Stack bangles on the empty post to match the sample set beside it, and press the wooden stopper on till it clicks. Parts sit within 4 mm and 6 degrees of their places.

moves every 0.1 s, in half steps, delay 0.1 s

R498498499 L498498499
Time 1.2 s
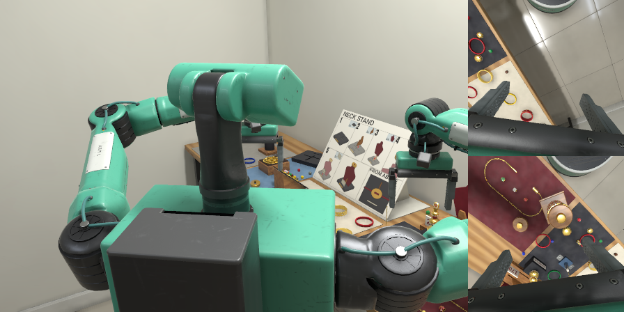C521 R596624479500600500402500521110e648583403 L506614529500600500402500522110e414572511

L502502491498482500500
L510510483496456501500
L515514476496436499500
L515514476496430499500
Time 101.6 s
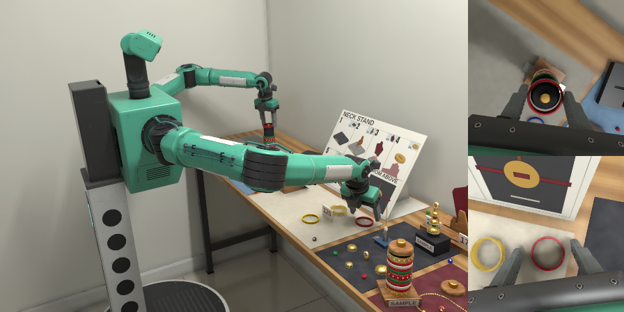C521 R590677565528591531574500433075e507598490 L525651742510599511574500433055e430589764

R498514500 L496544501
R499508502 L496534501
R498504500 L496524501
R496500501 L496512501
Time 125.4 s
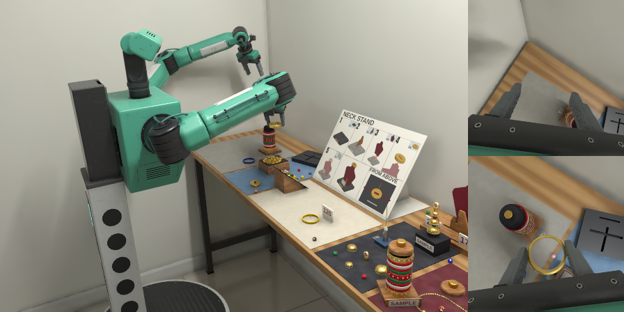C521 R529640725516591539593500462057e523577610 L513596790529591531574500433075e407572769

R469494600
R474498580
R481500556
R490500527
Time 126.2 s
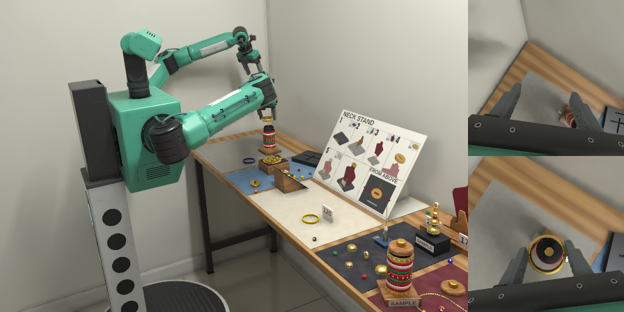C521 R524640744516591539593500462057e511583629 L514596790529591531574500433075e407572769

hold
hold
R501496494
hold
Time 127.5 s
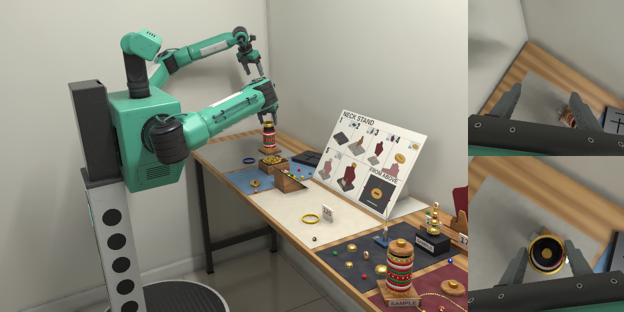C521 R524648743516591539593500462057e512587629 L513596790529591531574500433075e407572769

R499522496500500500518
R499510496
hold
hold
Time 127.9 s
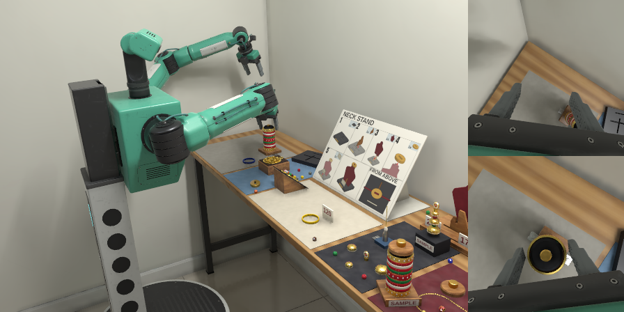C521 R524653743516591539593500462075e512589629 L514596790529591531574500433075e407572769

hold
hold
R491488471
R486476442
R489464406502506500500
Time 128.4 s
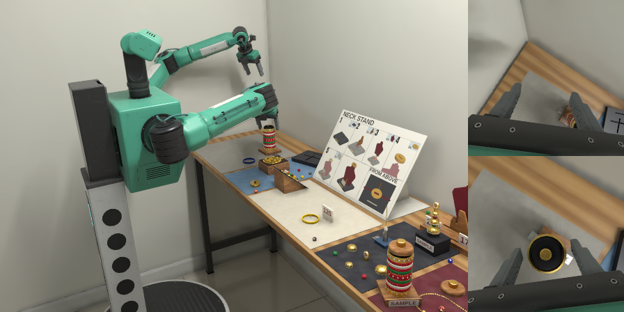C521 R523651740516591539593500462075e516585624 L513596790529591531574500433075e407572769

R495458380502514500500
R506460365502520500500
R515464360502526500500e535434391
R524468360502530500500
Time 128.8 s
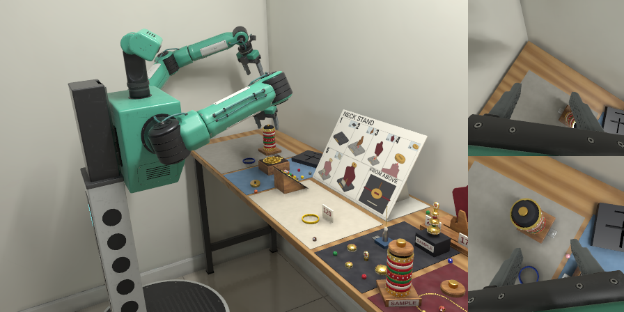C521 R523644716521589539588500452075e525571601 L513596790529591531574500433075e407572769

R528470361501530498500
R535474358501532498500
R539476357501534498469e511466384
R542480358501534498500e505472386
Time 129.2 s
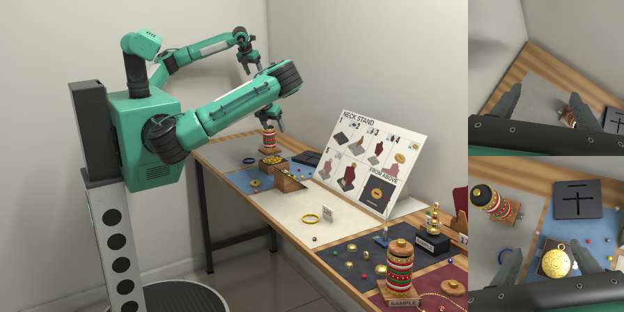C521 R530638688531588536575500434075e529562577 L513596790529591531574500433075e407572769

R544480358501534498500e499478385
R548482359501536498500e494488384
R550484360501536498500e491496385
R552488358501538496500e485500388
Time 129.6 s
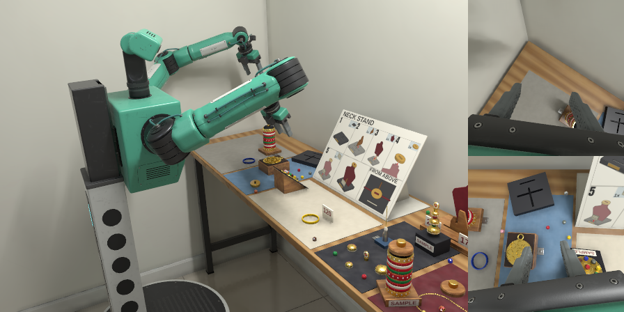C521 R539634659541587529557501418044e528558552 L513596790529591531574500433075e407572769

R552488360501538496500e481504389
R552490360499538496500e478512392
R554490359499538496500e472518396
R556494359499540494500e469524398
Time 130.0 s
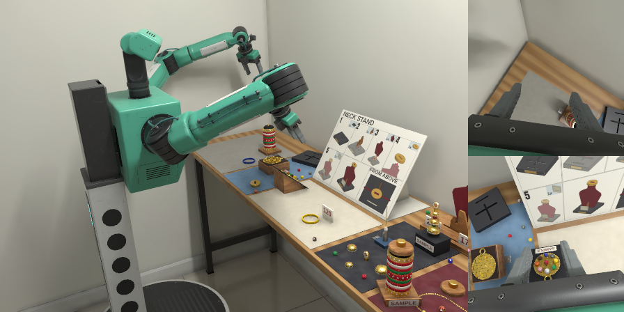C521 R550632631549585518534500406044e523560529 L513596790529591531574500433075e407572769

R557494361501540494500
R555496361501540496500e470556402
R557498361499540496500
R557502361499540494500
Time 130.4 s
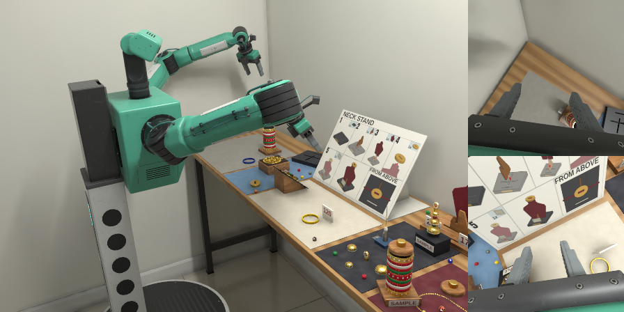C521 R562631603555584504506501400044e516570508 L513596790529591531574500433075e407572769

R558500365499538494500e466560430
R557502363497538495500e466558436
R557506363497538495500e464544447
R556508365499538494500e464534455
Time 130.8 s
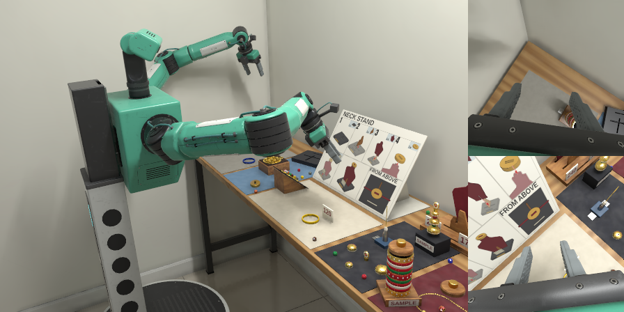C521 R574632574556582488479500402044e507582493 L514596790529591531574500433075e407572769

R556508367499538494500e471532466
R559510368497538495500e479540472
R559514368495538495500e485538479
R558520366497536495500e486524485
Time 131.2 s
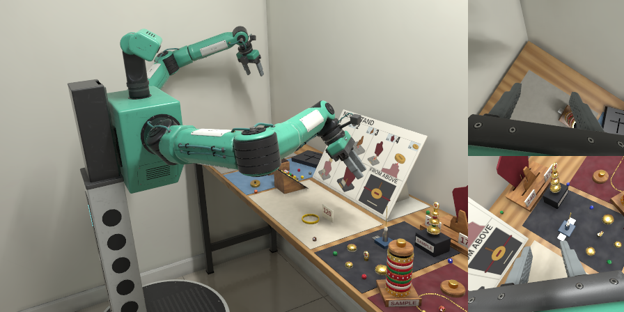C521 R586634546554580472453500412044e502590486 L514596790529591531574500433075e407572769

R557520369497534495500
R555522371497534495500
R556528375495534497500
R556536375495532497500
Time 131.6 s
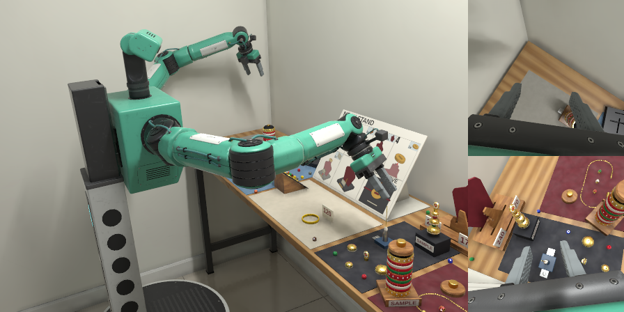C521 R598640519547578458433500426044e500593485 L514596789529591531574500433075e407572769

R557540379497530495500
R554548382497530495500
R553556388495528497500
R550568399495524497500
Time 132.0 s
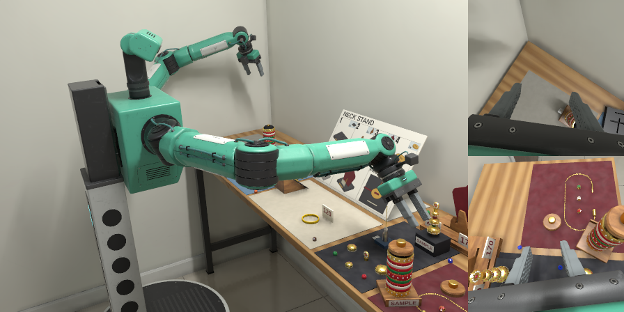C521 R610650494537576447418500443044e505594489 L514596789529590531574500433075e407572769

R543572413497520497500
R530564439
R522550462500504498500
R511526485500500498500
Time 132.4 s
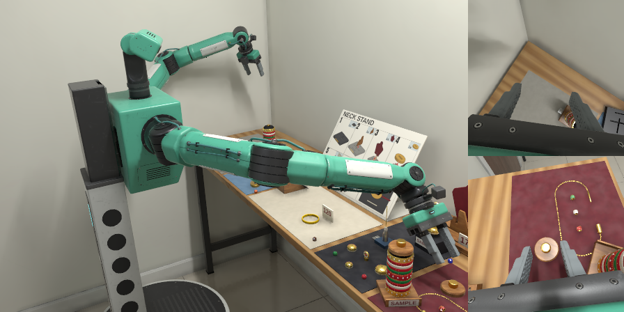C521 R618664477531575441412500453044e512598496 L514596789529591531574500433075e407572769

R504506499
hold
hold
hold
hold
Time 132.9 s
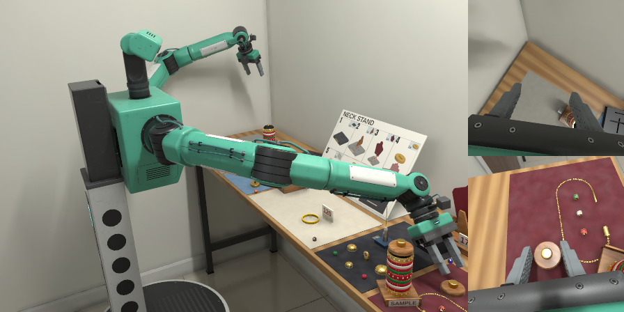C521 R619667476531575441412500453044e513599496 L514596789529591531574500433075e407572769

R497496503
R495496505
hold
hold
hold
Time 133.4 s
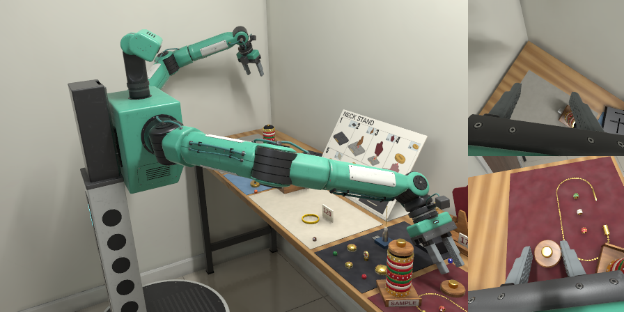C521 R619667476531575441412500453044e513598496 L514596789529591531574500433075e407572769

R503508495
R506520492498500500500
R506530492
R504532493
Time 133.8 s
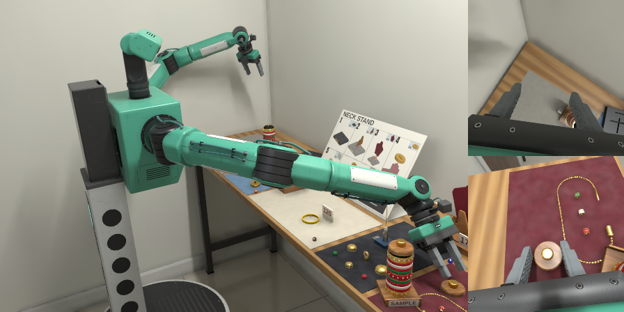C521 R620671475531574441412499453044e515600498 L514596789529591531574500433075e407572769

R501528496
R500524498
R498514500e511502512 L496498501
R498508500
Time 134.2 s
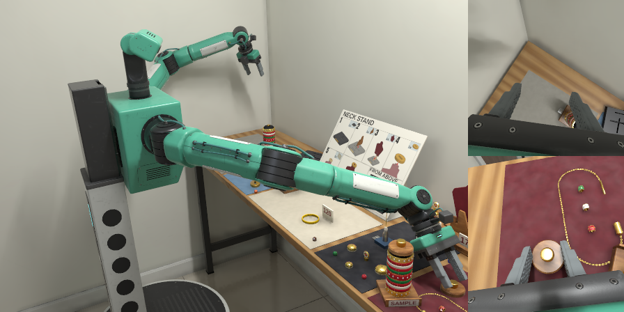C521 R621677474531574440412499453044e517602500 L514596789529591531574500433075e407572769

hold
hold
hold
R496496501500500500468
hold
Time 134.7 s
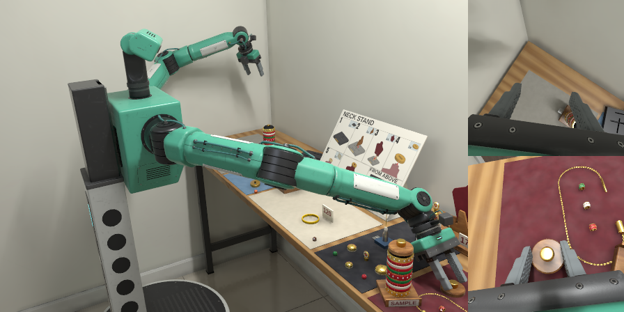C521 R621677474531574441412500453044e517602501 L514596789529591531574500433075e407572769

hold
hold
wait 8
R498496499
hold
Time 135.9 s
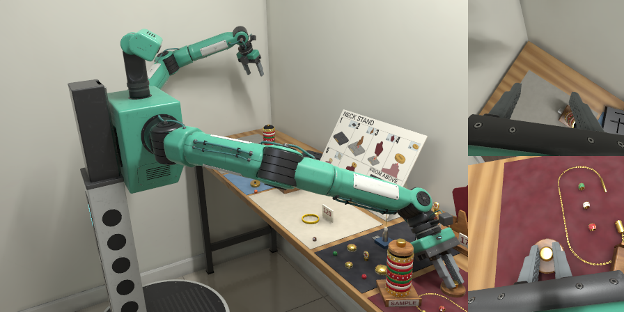C521 R621677474531574441412499453020e517602501 L514596789529591531574500433075e407572769

hold
hold
R493470506
R491440514
R486416536500498500500
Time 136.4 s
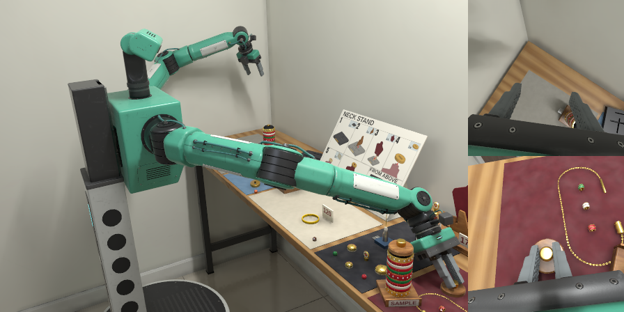C521 R620673475531574441412499453020e515600499 L514596789529591531574500433075e407572769

R483408556500492500500
R481410575500488500500
R480420585500486500500
R480428595500484500500e490478492
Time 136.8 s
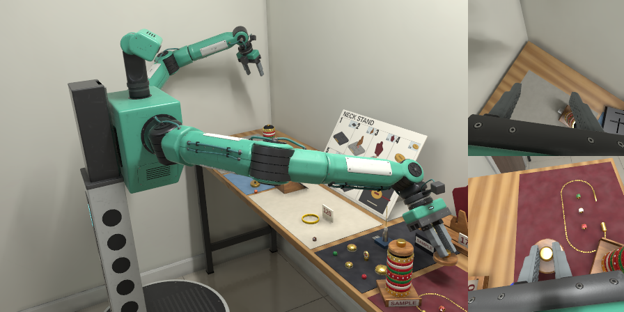C521 R617656487535574443415500448020e510594493 L514596789529591531574500433075e407572769

R479436602500482500500e496476499
R478444604500482500500e504476507
R477450609500480500500
R478456610500480502500
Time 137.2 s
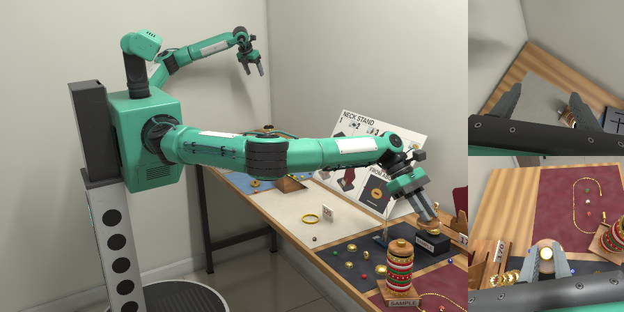C521 R613643508542574448422500437020e509590493 L514596790529591531574500433075e407572769

R476462611500480502500
R474466613500480500500
R473470616500480500500
R472474614500478500500e524478531
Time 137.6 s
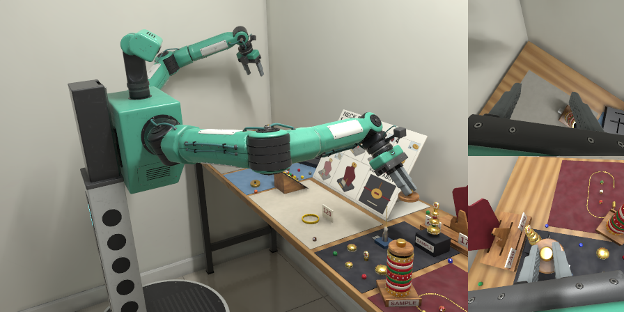C521 R609636532549574454432500426020e512587496 L514596790529591531574500433075e407572769

R472476614502478500500e525474535
R470476614502478500500e525476537
R466480615500478502500e529480542
R466482613500478502500e530480546
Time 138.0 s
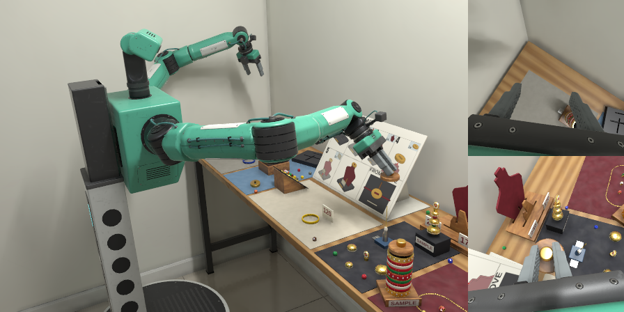C521 R603631556556574463445500417020e516582503 L514596790529591531574500433075e407572769

R465484611500478500500e528480547
R464486614500476500500e529480551
R462488614500476500500e527478553
R462490614502476500500e529480559
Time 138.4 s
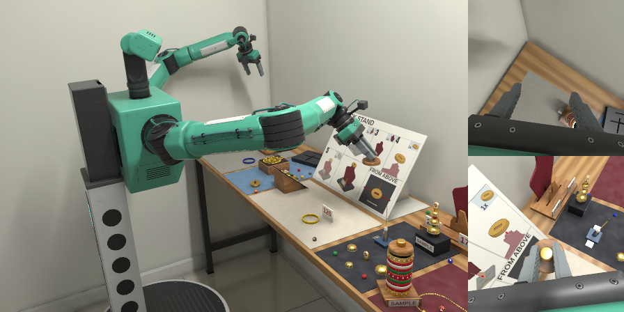C521 R596628579561574472459499409020e522578513 L514596790529591531574500433075e407572769

R460490613502478500500e527482561
R458492613500478502500e528484565
R457494611500476500500e527486568
R455494612500476500500e525488570
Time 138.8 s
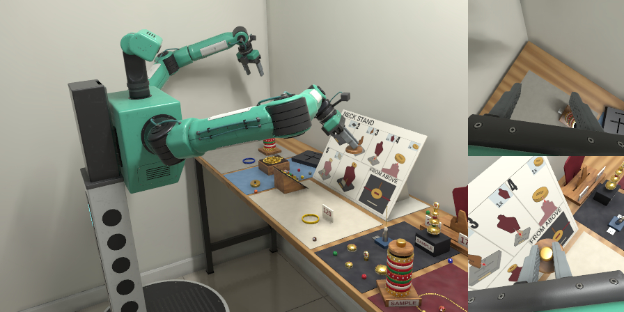C521 R587627604565574483475499403020e527574526 L514596790529591531574500433075e407572769

R453496610502476500500e522488573
R453496610502476500500e520490573
R453498610500476500500e517488580
R450498609500476500500e516492581
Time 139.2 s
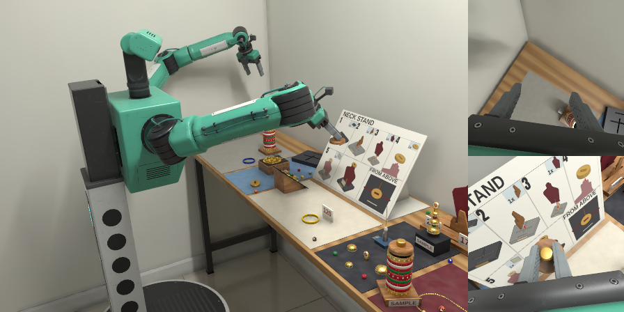C521 R578626627567574494492500400020e531571541 L514596790529591531574500433075e407572769

R448500607500476500500e513496579
R448502607502478501500e510496582
R446502608502478501500
R445502604500478500500
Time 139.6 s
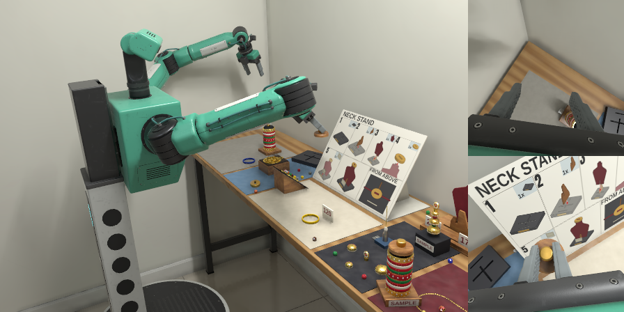C521 R568627650567574505508500400020e533570558 L514596790529591531574500433075e407572769

R441504605500476500500
R443502604502478500500e496502585
R441504603502478500500e492500586
R438504601500478500500e488504587
